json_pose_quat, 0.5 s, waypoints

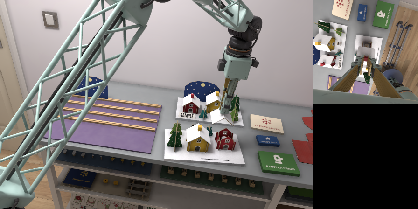R 704 -542 220, -1 1 -100, -99 -13 1, 13. Camera -255 -398 857, 81 12 -57, 18 -98 5
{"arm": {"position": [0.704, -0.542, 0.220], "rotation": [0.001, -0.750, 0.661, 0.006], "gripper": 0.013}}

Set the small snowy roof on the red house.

{"arm": {"position": [0.707, -0.579, 0.145], "rotation": [-0.001, -0.754, 0.657, -0.003], "gripper": 0.000}}
